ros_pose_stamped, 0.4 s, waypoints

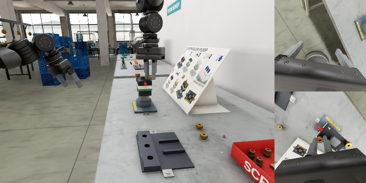R 582 -176 155, 0 0 -100, -4 100 0, 20. L 427 157 111, 40 -11 -91, -3 -99 11, 110. Base. Camera -7 -512 298, 79 54 -29, 56 -83 -2
right_pose: {position: {x: 0.5820, y: -0.1758, z: 0.1547}, orientation: {x: 0.021, y: -1.000, z: 0.001, w: 0.001}}
right_gripper: {position: 0.0205}
left_pose: {position: {x: 0.4269, y: 0.1573, z: 0.1111}, orientation: {x: 0.977, y: -0.001, z: 0.206, w: 0.058}}
left_gripper: {position: 0.1100}
base: {forward: 0.0000, left: 0.0000, turn_left: 0.000}

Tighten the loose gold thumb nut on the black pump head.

right_pose: {position: {x: 0.5807, y: -0.1751, z: 0.1545}, orientation: {x: -0.448, y: -0.894, z: 0.001, w: 0.001}}
right_gripper: {position: 0.0004}
left_pose: {position: {x: 0.4264, y: 0.1574, z: 0.1112}, orientation: {x: 0.977, y: -0.001, z: 0.207, w: 0.059}}
base: {forward: -0.0002, left: -0.0001, turn_left: 0.000}
